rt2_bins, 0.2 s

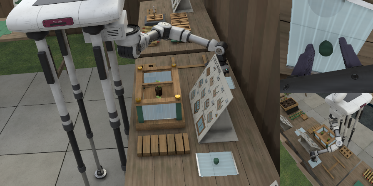R 751 160 21, 0 0 -100, -45 89 0, 46. Base. Camera 402 -1415 1058, -8 82 -56, 99 2 -11

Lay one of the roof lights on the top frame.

0 128 128 128 128 128 128 241 128 128 128
